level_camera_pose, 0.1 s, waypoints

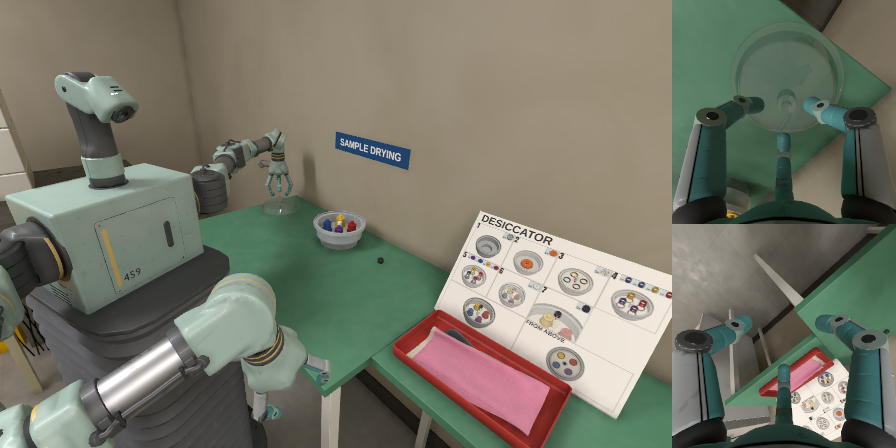R -60 480 379, 18 92 35, 44 -39 81, 80, tips 0 -48 147, 41 24 147, -42 24 147. L -244 534 1422, 0 100 -1, -18 1 98, 52, tips 0 34 147, 29 -17 146, -29 -17 147. Base. Camera 616, 1 44 90, 100 -3 0
R485620345518592535544461581080t500500500i500500500m500500500 L439633605500600499482501598052t500500500i500500500m500500500 B500500500

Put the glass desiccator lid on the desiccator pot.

R485620345518592535544461581081 L439634606500600499482501598052t500499500 B500500499
